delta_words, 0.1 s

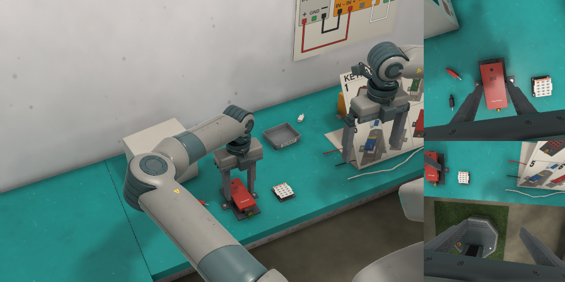R 353 862 945, 0 100 0, 94 0 33, 128. L 18 1052 998, 0 100 0, 92 0 40, 62. Camera 1097, -4 65 76, 100 6 0

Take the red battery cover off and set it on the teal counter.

R right 0 tipaway 0 L down 1 away 1 close 40
